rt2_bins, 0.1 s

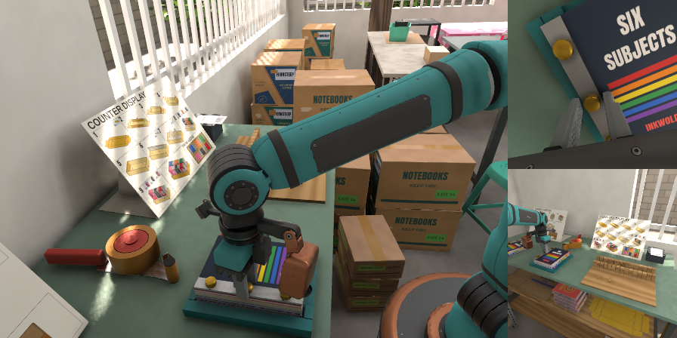R 667 61 889, 0 0 -100, -50 -86 0, 28. Base. Camera 669 472 1369, -5 -86 -51, -99 9 -5

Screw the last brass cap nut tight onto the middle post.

0 128 128 128 128 128 128 229 128 128 128
